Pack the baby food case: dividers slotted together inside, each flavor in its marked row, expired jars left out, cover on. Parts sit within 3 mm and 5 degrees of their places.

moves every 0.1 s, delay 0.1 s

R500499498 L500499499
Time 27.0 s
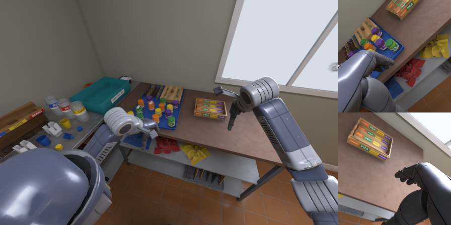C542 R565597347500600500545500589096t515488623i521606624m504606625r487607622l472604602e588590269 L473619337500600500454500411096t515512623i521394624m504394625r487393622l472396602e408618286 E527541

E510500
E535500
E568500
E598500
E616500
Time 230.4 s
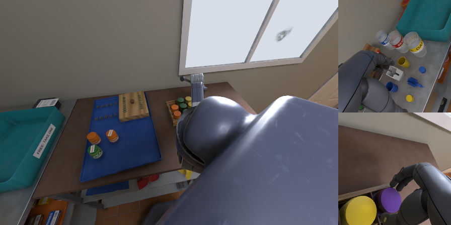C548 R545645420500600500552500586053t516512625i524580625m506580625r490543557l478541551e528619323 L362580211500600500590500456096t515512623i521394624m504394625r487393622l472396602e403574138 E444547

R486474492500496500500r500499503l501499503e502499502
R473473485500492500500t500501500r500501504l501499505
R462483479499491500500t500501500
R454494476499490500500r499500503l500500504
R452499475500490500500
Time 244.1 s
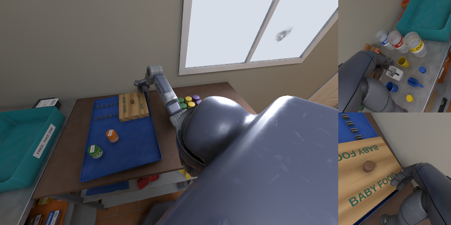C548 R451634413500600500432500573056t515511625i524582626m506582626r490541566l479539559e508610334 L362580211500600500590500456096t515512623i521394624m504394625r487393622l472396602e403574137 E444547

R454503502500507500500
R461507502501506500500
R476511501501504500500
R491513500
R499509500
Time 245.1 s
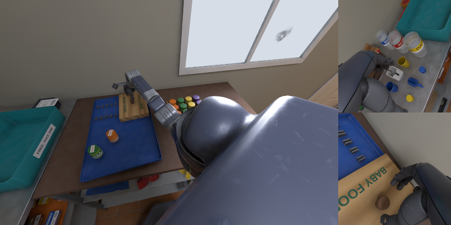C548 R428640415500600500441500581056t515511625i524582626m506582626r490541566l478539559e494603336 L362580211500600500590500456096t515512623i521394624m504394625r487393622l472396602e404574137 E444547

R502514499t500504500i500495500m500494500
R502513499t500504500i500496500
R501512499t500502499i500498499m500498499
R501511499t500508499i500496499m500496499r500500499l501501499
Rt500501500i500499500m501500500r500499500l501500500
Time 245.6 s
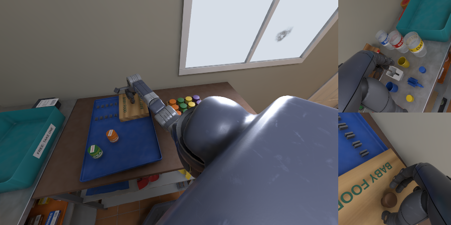C548 R428647415500600500441500581043t515517624i523576625m506575625r490541566l478539559e494605335 L362580211500600500590500456096t515512623i521394624m504394625r487393622l472396602e404574137 E444547

R501501499m500501500
hold
Rt500499500m500501500
R501499500r500501500
hold
Rt500505500i500495500m500495500
R501500499
Rt500505500i500495500m500495500
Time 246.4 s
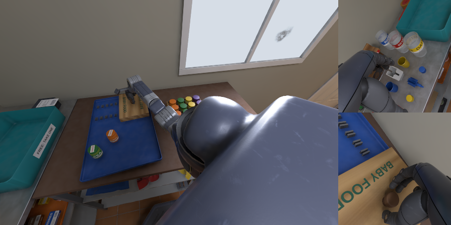C548 R428648415500600500441500581040t515519624i524574626m506574625r490540566l479539559e494605335 L362580211500600500590500456096t515512623i521394624m504394625r487393622l472396602e404574137 E444547

Rt500504500i500495500m500495500
Rt500504500i500495500m500495500
Rt500504500i500494500m500495500
Rt500505500i500494500m500501500
Rt499500500i500494500
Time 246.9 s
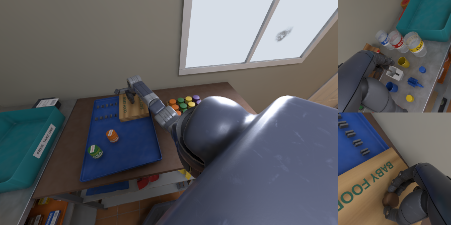C548 R428648415500600500441500581025t515526625i524565626m506566625r490540566l479539559e494605334 L362580211500600500590500456096t515512623i521394624m504394625r487393622l472396602e404574137 E444547

Rt500505499i500498499m500496499
Rt501513497i499494498m500492498r500500497l500501498
R501500500t502514496i499495498l501500497
Rt502515496i499494498r500500497l501500497
Rt502515496m499493498r500500497l501500497
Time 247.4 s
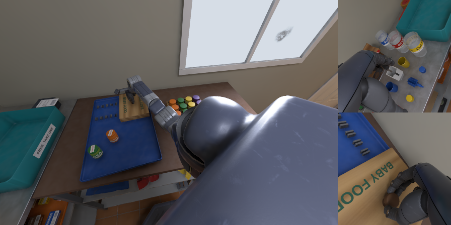C548 R428648415500600500441500581022t515527624i524563626m507565625r490540564l479539558e494605335 L362580211500600500590500456096t515512623i521394624m504394625r487393622l472396602e404574137 E444547

Ri499493498r500500497
R501495499t502515495m500492497r500500497l500500498
R501486499t502516495r500500497l500500498
R503473499t502517495l500500498
R507460499t501518494i498492497m499490496r500501497l500501498
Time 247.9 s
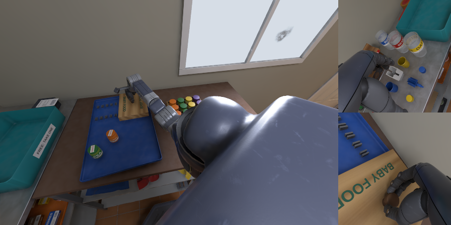C548 R428645414500600500441500581021t516528624i524562625m506565625r490540559l479539553e494605334 L362580211500600500590500456096t515512623i521394624m504394625r487393622l472396602e404574137 E444547

R514456498500507500500t501520494i498491497e508494507
R523461496500517500500l500501499
R533471495500524500500r500501499l500501499
R541481494500526500500m500489496
R547489493499525500500
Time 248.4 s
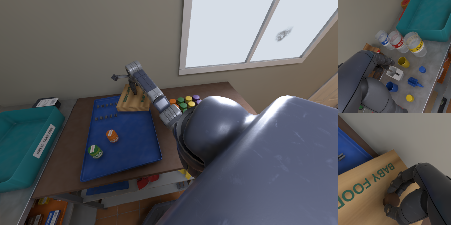C548 R440626413500600500465499594020t516529624i524562625m505565625r490541557l478541551e498605336 L362579211500600500590500456096t515512623i521394624m504394625r487393622l472396602e403574137 E444547

R551496493499523500500r499501499l500501500
R553499492500522500500
R553500492500522499500
R552500492499523499500
R552500493499523499500
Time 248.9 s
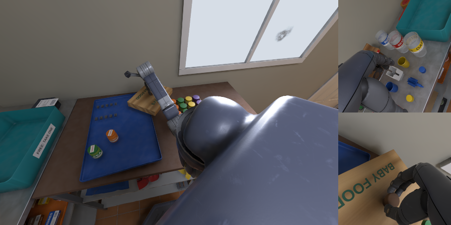C548 R467624409499600500508500600020t516529624i524562625m506565625r490542556l478542551e507613331 L362579211500600500590500456096t515512623i521394624m504394625r487393622l472396602e403574137 E444547

R552500493500522500500e515507493
R553500492500522500500
R553499492499522499500
R552499492499522499500
R552499493500522500500
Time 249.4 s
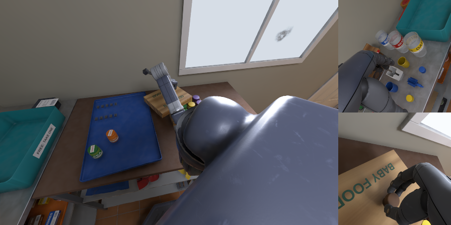C548 R496624405500600500549500587020t516529624i524562625m506565625r490542556l478542551e514618326 L362580211500600500590500456096t515512623i521394624m504394625r487393622l472396602e403574137 E444547

R552500492500522500500
R550499492500522499500
R547499493500521499500e511499501
R537502495499516500500
R522506497499509500500
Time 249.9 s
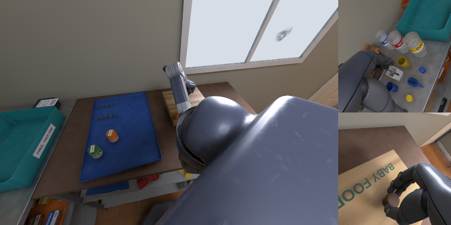C548 R523624401500600500580500561020t516529624i524562625m506565626r490542556l478542551e520619324 L362580211500600500590500456096t515512623i521394624m504394625r487393622l472396602e403574137 E444547

R510507498500504499500
hold
Rt500519494m500489495r500501500
R500499499
hold
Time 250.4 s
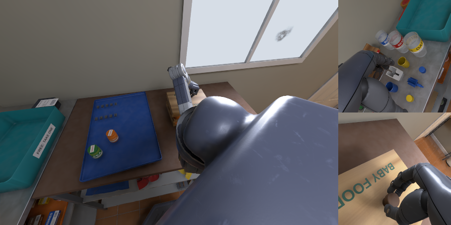C548 R527627400500600500583500556020t515529624i524562625m506565625r490543556l478542551e521620323 L362579211500600500590500456096t515512623i521394624m504394625r487393622l472396602e403574138 E444547

R500500499500499500500
R500501500500497499500
R500504500501496498500
R499508500501497498500
R500511499
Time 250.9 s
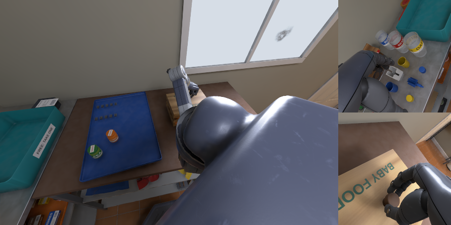C548 R526629401502600501580498559020t515529624i524562625m506565625r490543556l478542551e521621322 L362579211500600500590500456096t515512623i521394624m504394625r487393622l472396602e403574137 E444547

R500512499
R501511499
R500508500
R501506499
R501504499
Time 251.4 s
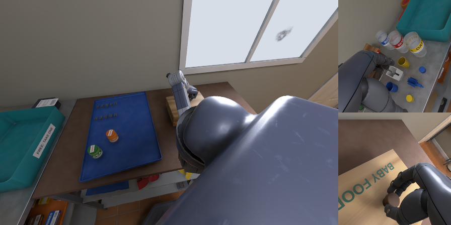C548 R526635401503600501580497560020t515529624i524562625m506565625r490543556l478542551e521623319 L362579211500600500590500456096t515512623i521394624m504394625r487393622l472396602e403574137 E444547

R501503499
hold
R500499499
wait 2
Rt500509498i499495499m500494498
Rt499500500i500499500m500499500
Rt500499500i500502500m500501500
Rt500498500i500503500m500503500
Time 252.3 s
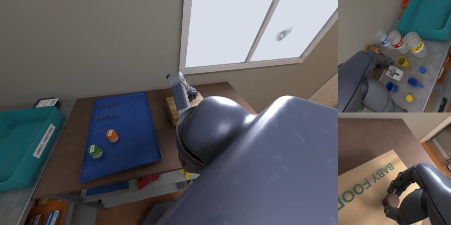C548 R526636401503600501580497560023t515527624i524563626m506567626r490543556l478542551e520624318 L362579211500600500590500456096t515512623i521394624m504394625r487393622l472396602e403574138 E444547

Rt500497500i500504500m500504500
Rt500493500i500509500m500508500r500499502l500499501
R501499499t500485500i500517500m500514500r500500504l501498505
R501497500t500488500r500499504l500499503
R501491500t500492500r500497504l501499505
R501483499r500498504l501499504
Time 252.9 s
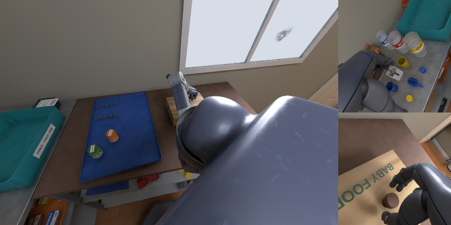C548 R526636401503600501580497560051t515514624i524580626m506581626r490542560l478540554e521624318 L362580211500600500590500456096t515512623i521394624m504394625r487393622l472396602e403574138 E444547

R501470496m501500500r500499505
R501462491l500500502
R503465479l500500501e505494507
R504472467
R505481461e495508489
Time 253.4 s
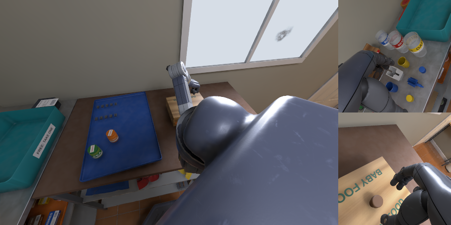C548 R526620396503600501580497560056t515511624i524582625m507582626r490540566l478539559e522620323 L362580211500600500590500456096t515512623i521394624m504394625r487393622l472396602e403574137 E444547

R505488461e475512484
R503494469e469511486
R502497479e477506490
R502499490e488502495
hold
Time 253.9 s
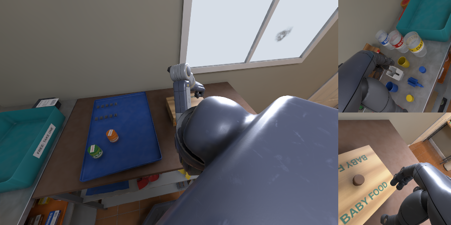C548 R528614379502600501580497560056t515511624i524582625m507582626r490540566l478539559e512625317 L362580211500600500590500456096t515512623i521394624m504394625r487393622l472396602e403574138 E444547

hold
hold
hold
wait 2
R502500500
hold
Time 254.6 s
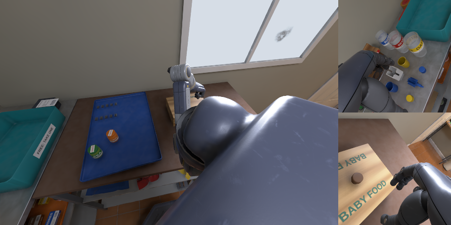C548 R528614379503600501580497560056t515511624i524582625m507582626r490540566l478539559e511625316 L362580211500600500590500456096t515512623i521394624m504394625r487393622l472396602e403574138 E444547

hold
hold
hold
hold
hold
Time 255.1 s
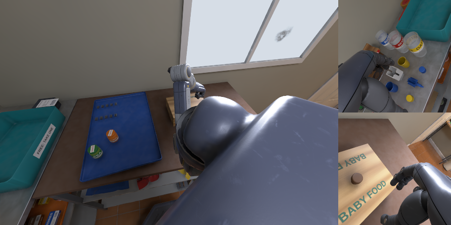C548 R528614379503600501580497560056t515511624i524582625m507582626r490540566l478539559e511625316 L362580211500600500590500456096t515512623i521394624m504394625r487393622l472396602e403574138 E444547

hold
hold
hold
hold
hold
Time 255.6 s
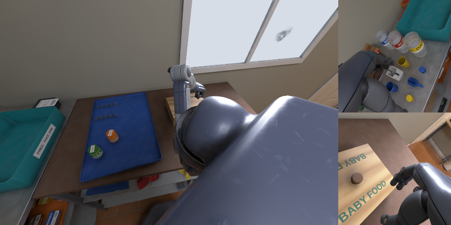C548 R528614379503600501580497560056t515511624i524582625m507582626r490540566l478539559e511625316 L362580211500600500590500456096t515512623i521394624m504394625r487393622l472396602e403574138 E444547

done
